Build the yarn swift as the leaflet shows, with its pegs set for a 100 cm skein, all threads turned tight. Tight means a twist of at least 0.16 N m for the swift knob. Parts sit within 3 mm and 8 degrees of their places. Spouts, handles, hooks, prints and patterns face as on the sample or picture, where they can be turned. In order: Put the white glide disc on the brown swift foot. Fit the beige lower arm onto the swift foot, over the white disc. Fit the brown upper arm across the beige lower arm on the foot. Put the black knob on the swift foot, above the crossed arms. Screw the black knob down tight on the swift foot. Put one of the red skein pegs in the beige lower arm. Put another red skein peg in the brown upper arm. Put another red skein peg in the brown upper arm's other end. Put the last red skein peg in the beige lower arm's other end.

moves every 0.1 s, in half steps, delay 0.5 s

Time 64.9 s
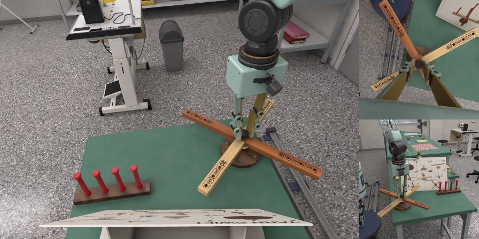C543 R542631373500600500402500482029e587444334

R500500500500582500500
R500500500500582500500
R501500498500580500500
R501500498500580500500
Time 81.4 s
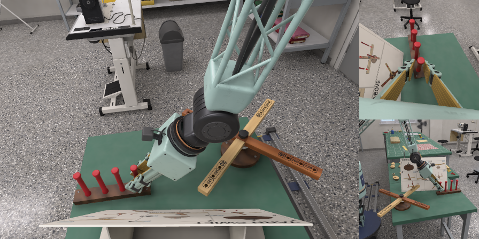C543 R462642340439579510518501598033e552465314

hold
hold
hold
R500486500
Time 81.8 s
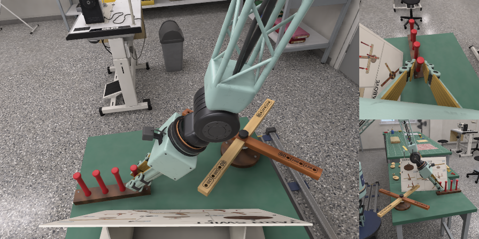C543 R462642340439579510518501598021e552465314

R500472500
R507468504
R517472511
R541472525500502500500
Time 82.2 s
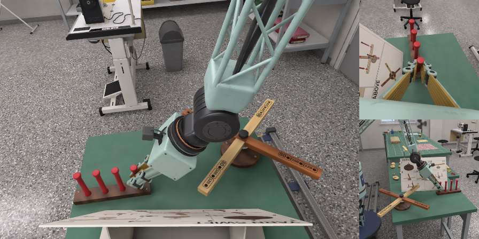C543 R462642340439579510518501598012e552465314

R563468539500506500500
R578468550500510500500
R585472554500514500500
R588474557501518498500
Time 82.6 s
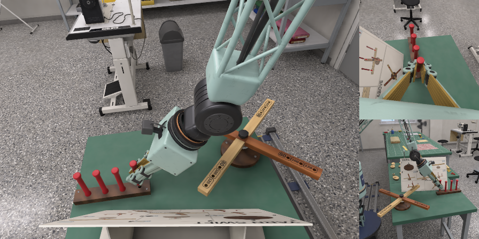C543 R463637340439579511518501598012e554462313

R588476557501518498500
R588480556499518497500
R590482556499518497500
R589482558502518496500
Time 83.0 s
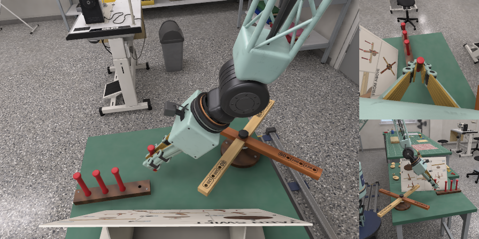C543 R476630349439578514523501597012e563454317

R589484558502518496500
R589488558501518498500
R589488558501518498500
R590490561501518498500
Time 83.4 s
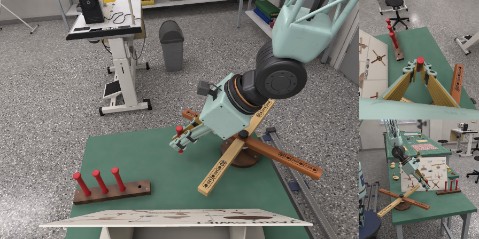C543 R495625361441578521535502594012e574447323

R591492559502518496500
R591494559502518496500
R591494559502518496500
R591496559501518498500
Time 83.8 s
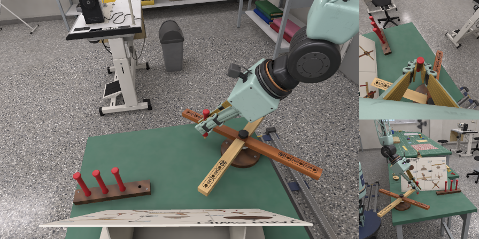C543 R515622373444578528546501589012e585442329

R591500559501518498500
R590502561502520496500
R591502559502518496500
R588504556502516496500
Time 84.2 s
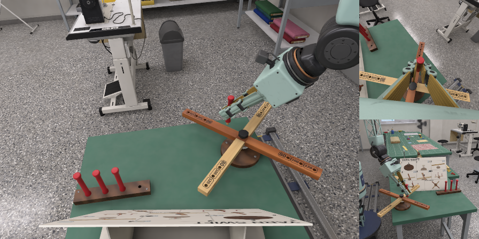C543 R534620385448578534556501583012e596439336

R579506553501512498500
R556508539
R537506525
R517504511
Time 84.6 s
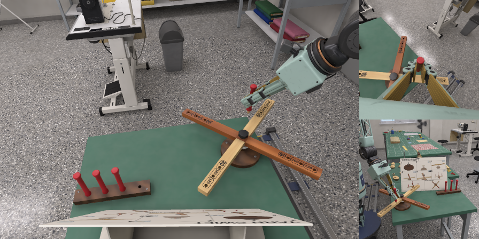C543 R553620398453579540566501575012e606438344

hold
hold
R498500499501502498500
hold
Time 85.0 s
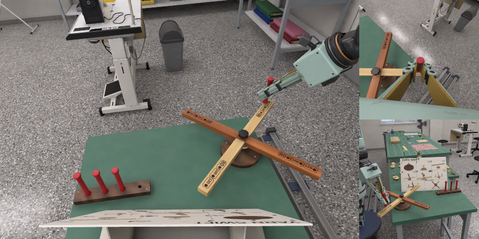C543 R568621407455579542570501572012e616438352

hold
R501506503499500502500
R499514502497500501500
R499524502
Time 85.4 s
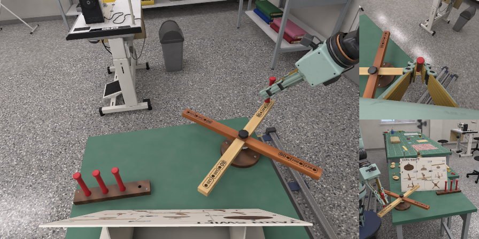C543 R569621408456579543570500571012e617439353

R500528500
R502528501
R500528500
R500526500
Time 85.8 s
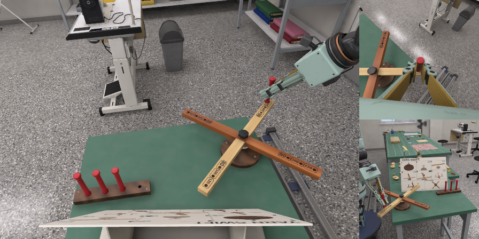C543 R569622408457579544571500571012e617439353

R498522499
R500514500
hold
hold
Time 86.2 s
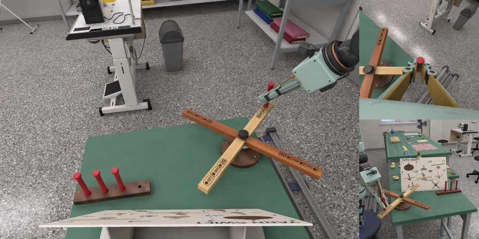C543 R569628408457579543571501571012e614443357

R499502497
R499494497501500498500
R499490497
R499486497501500498500
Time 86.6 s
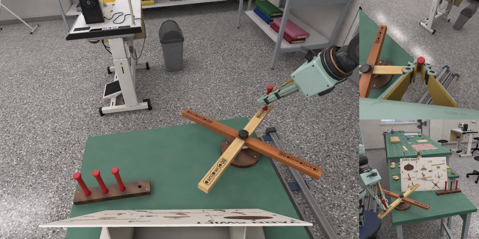C543 R569630408456579543571501570012e613446360

hold
R500496500502498501525
hold
R500498500500500500500
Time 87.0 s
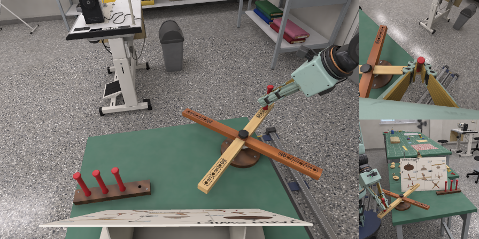C543 R569630408457579543571500570012e613446359

hold
hold
hold
R501500498
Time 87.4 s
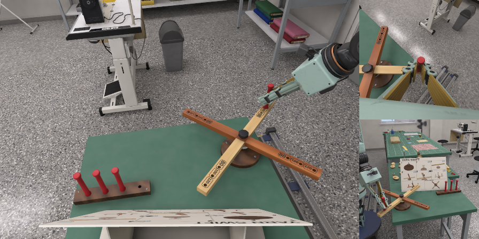C543 R569628408457579544571499571012e613444358

R509494491
R521484481
R535468462
R542456447500498500496
R524442438500494500500
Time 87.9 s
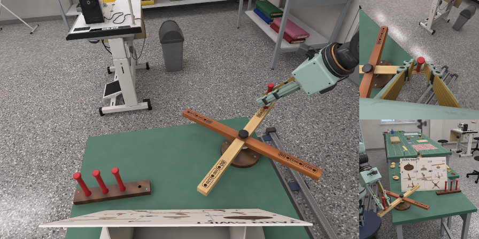C543 R569628408457579544571499571037e613444357

R493434438498490499500
R454436444496486498500
R430442452496484498500
R412454461498482499500
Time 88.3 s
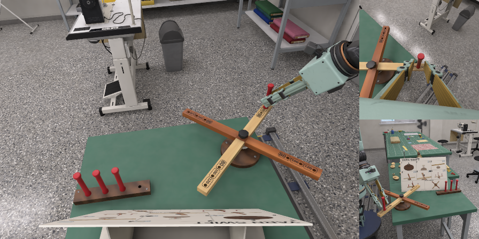C543 R573624404457579544571499571037e616440354

R405460461498482499500
R402470464497482501500
R397478464497480501500
R397486464499480502500
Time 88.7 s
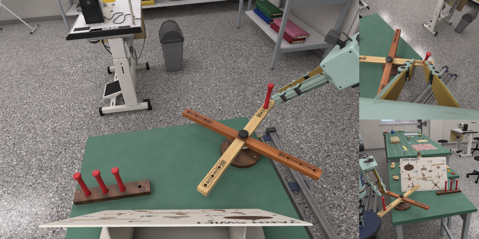C543 R573611391455579541566499575033e622428339

R398492462499480502500
R398498462498480504500
R396502461498480504500
R398510458498482504500
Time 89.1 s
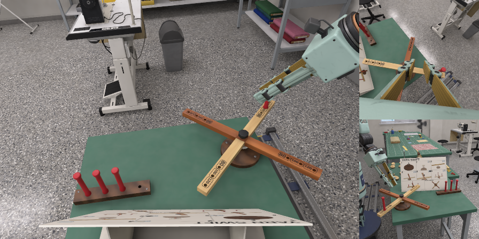C543 R556603383452580536558498581033e618422325

R399514456499482502500
R403520458499480502500
R404524454498480504500
R407532453496482503500
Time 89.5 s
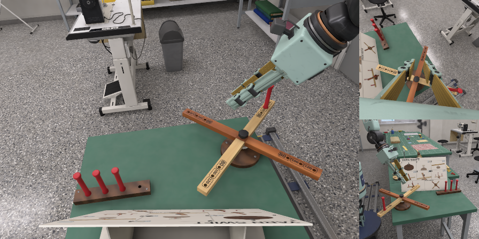C543 R532600374448581528545498589033e610423319

R406534451497482501500
R409538450499482502500
R413544450499482502500
R416548449498488504500
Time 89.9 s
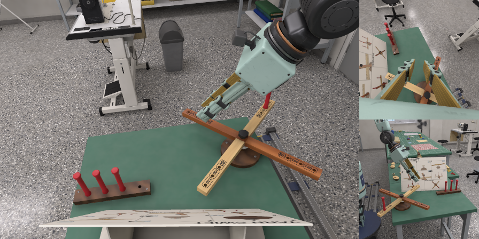C543 R511602365446581521534498594033e598428317

R419552448498492504500
R421556447
R424558451
R428562457
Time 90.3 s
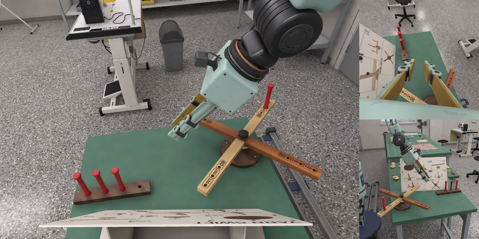C543 R494608356444582514523499597033e585435315

R435560465
R453546478
R470530489
R485514499
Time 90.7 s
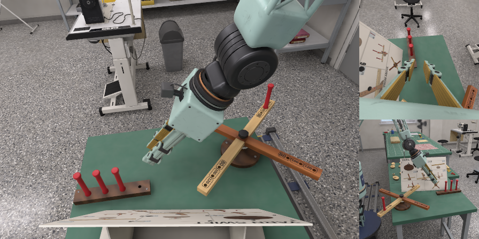C543 R475620344443582509516500599033e570446312

hold
hold
R500500500
R497504501
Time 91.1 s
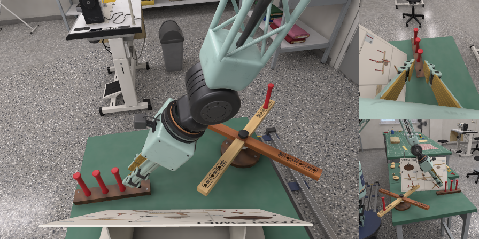C543 R462632336443582509515500599033e557456309

R489510504
R478518504
R463528506
R456534507
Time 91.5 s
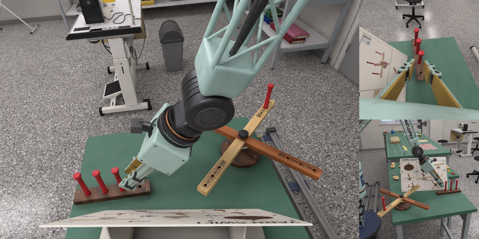C543 R460633336442581509515500599033e556458309

R462530505501500503500
R474520503
R487508503
hold
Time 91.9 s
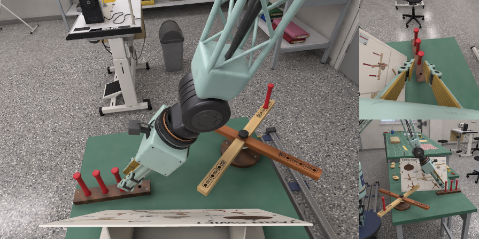C543 R457636337442581509515500599033e554461310

hold
hold
hold
R500500500500500500474
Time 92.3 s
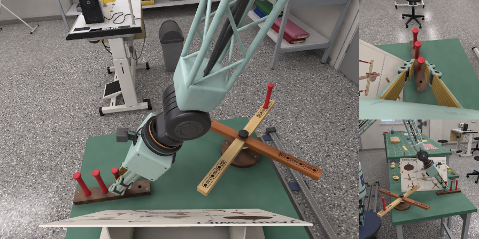C543 R450642338442581509515500599033e548468311

hold
hold
hold
hold
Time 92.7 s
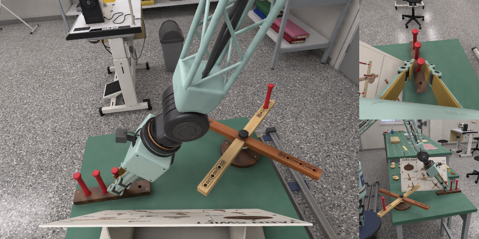C543 R449642338442581509515500599033e548468311

hold
hold
hold
R500484500
R504466500
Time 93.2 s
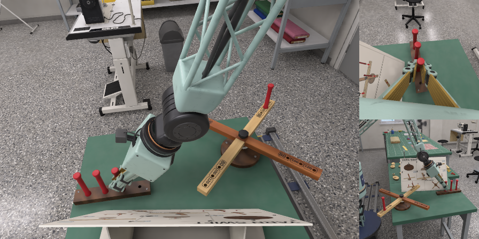C543 R449642338442581509515500599013e548468311

R521452502
R543452504
R572456505
R596462505
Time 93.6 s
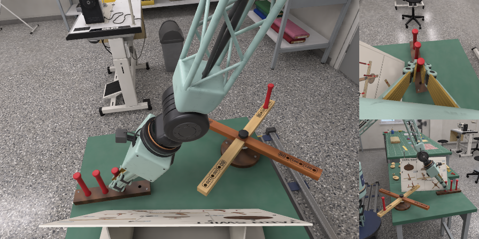C543 R449642338442581509515500599012e548468311

R608468507499498497500
R611474506499494497500
R611480506497486496500
R611484506497480496500
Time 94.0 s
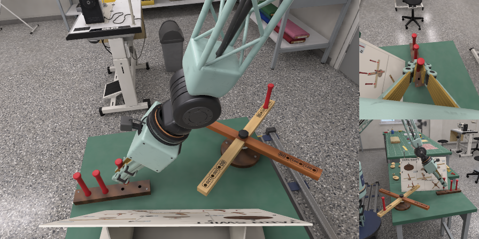C543 R456632339441581509516500599012e554461310

R612488505497478496500
R614490504497478496500
R614490506497476496500
R614492506497476496500
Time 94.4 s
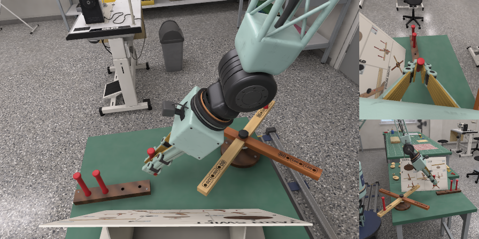C543 R475626340441580509514499599012e566449313

R614492504497476496500
R614494504497476496500
R614496504497476496500
R614498504497476496500
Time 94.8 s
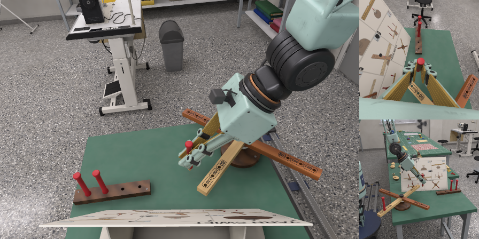C543 R499622342440580501500499600012e580442321

R616500505499476497500
R616502505497476496500
R614504504497476496500
R614504504497476496500
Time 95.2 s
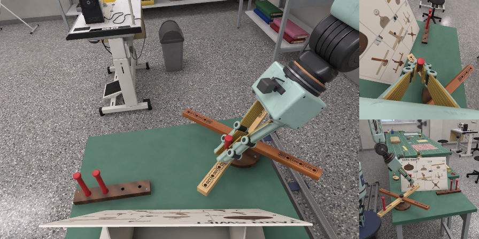C543 R526620343442581490481499598012e594437331

R610506504499480497500
R604510503498484495500
R575512502498488495500
R547512501
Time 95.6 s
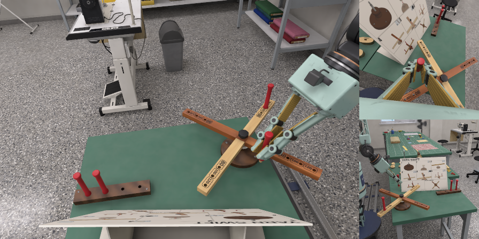C543 R547619344444580482468499595012e609435342

R522508500
hold
hold
hold
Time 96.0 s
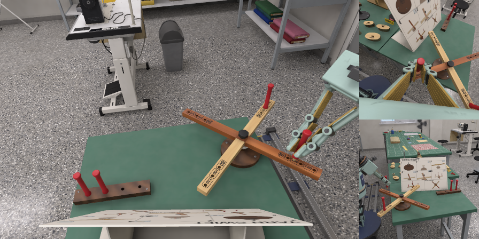C543 R573620345447580473454499589012e624435351

R498508499502500501500
R498516499
R497524501
R499526502
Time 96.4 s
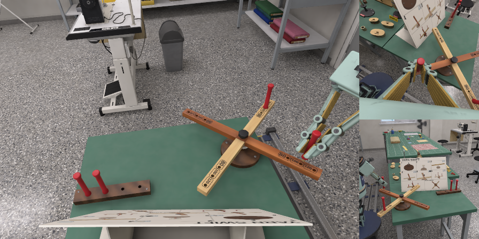C543 R577621345449581472452500588012e627436354

R500528500
R500528500
R500526500
R500524500
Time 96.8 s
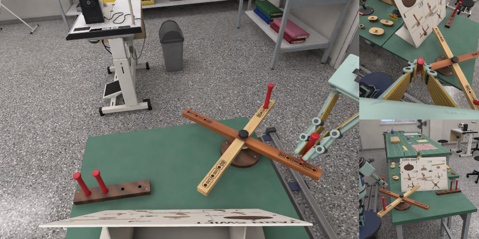C543 R576623345449581472452500588012e626437355

R500516500
R500510500
hold
hold
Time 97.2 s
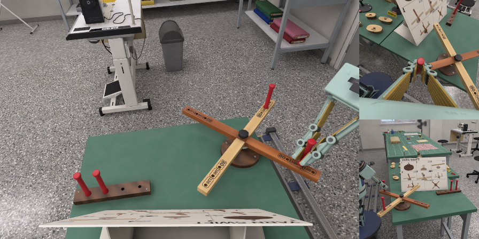C543 R576629345448581472452500588012e624442361

R499502502
R499496502499500497500
R497490501499500497500
R497486501
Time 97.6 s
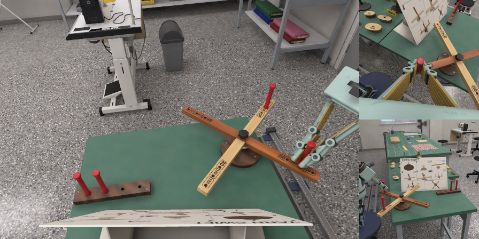C543 R577631345448581473452499588012e623444363

R500490500500502500500
R500496500498500499525
hold
hold
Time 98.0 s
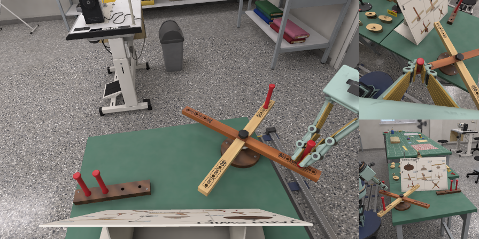C543 R577630345449581471452501588012e623444362

hold
R499498502
R500484500
R500464500
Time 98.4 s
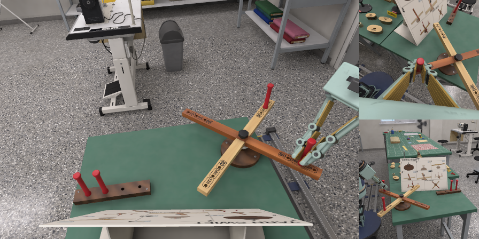C543 R576628345450582472452501588019e623442360

R500438500
R500420500
R498418499
R491428500499500502496
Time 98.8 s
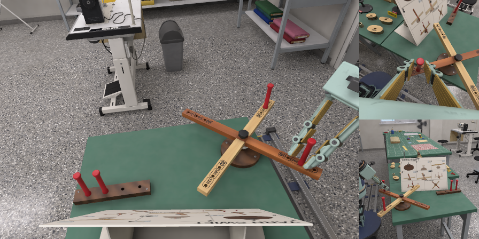C543 R576628345450582471452502588037e623441360

R462452499
R430476496499504502500
R403500494499508502500
R394512494498512504500
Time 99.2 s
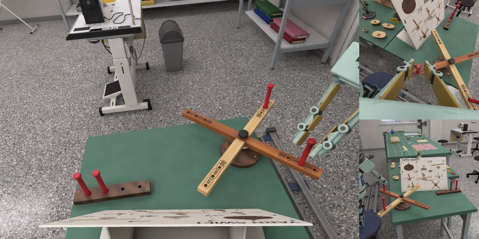C543 R576614345450582472453501588037e629431348

R389522494499514506500
R388524495501514507500
R391526494501516507500
R389526494501516507500
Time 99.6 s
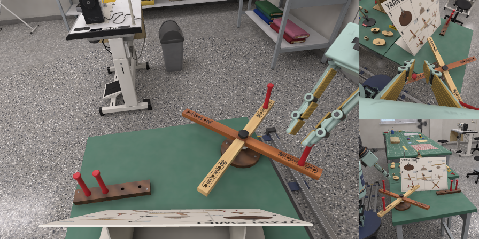C543 R566605345450582473454502589033e630424336

R389528494501516507500
R391528494501516507500
R393528495501516507500
R391528494501516507500
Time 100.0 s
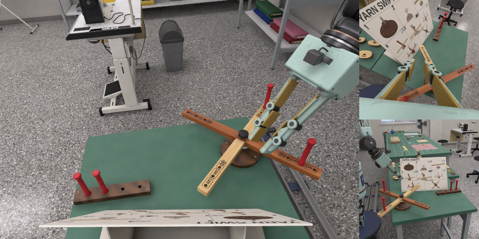C543 R546609343447581476461502592033e614428334

R389530494502516505500
R389530494502516505500
R391530494502516505500
R391528494502516505500
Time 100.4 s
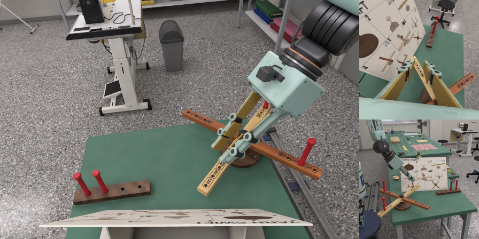C543 R519615341442580482472502596033e598435332

R389528494504516506500
R389530494504516506500
R391528494502514505500
R391528494502510505500
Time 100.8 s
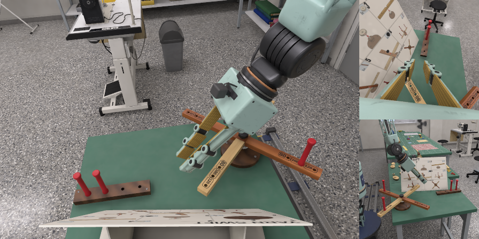C543 R496621340440579488482502598033e582443327

R396526493
R403524494
R428518497
R453512496
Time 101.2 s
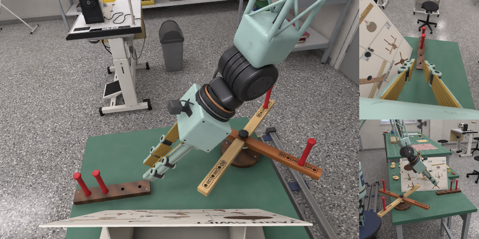C543 R473627338437578494492501600033e568452321

R478504500
R495502502501502503500
hold
hold
